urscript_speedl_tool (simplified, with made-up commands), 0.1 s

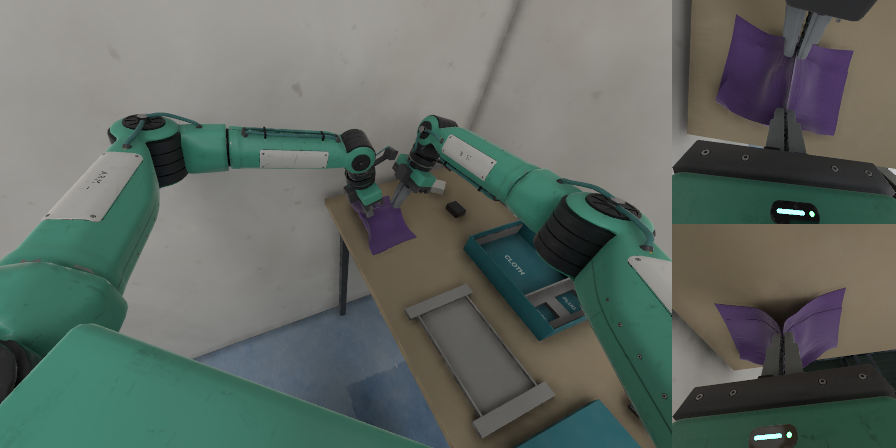R 166 545 567, -34 93 -15, 39 -1 -92, 3. L 87 545 533, 22 97 10, 39 0 -92, 2. Base. Head 17 48. Camera 1405, 0 75 67, 100 0 0

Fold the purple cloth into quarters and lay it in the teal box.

right: speedl(in_tool([-0.069, 0.004, -0.173, 0.00, 0.00, 0.00]), a=5)
right: rq_move(247)
left: speedl(in_tool([0.042, -0.004, -0.168, 0.00, 0.00, 0.00]), a=5)
left: rq_move(248)
set_base([0.000, 0.000, 0.00])
set_head([0.00, 0.00])
